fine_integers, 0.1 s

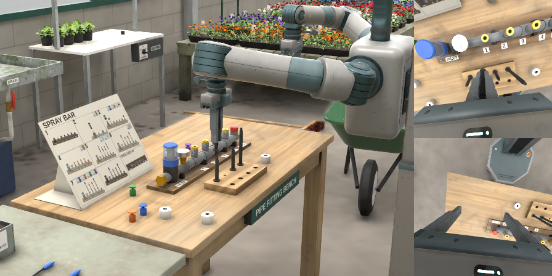R 440 -281 268, 0 0 -100, 0 100 0, 128. L 547 173 149, 0 0 -100, -13 -99 0, 11. Base. Camera -355 2110 842, 41 -86 -31, -90 -44 0
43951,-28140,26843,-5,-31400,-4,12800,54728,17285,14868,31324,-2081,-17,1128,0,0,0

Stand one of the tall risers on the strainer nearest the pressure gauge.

44025,-28162,26838,-4,-31406,-10,12800,61851,14728,16965,31329,-2081,26,0,-16,22,2
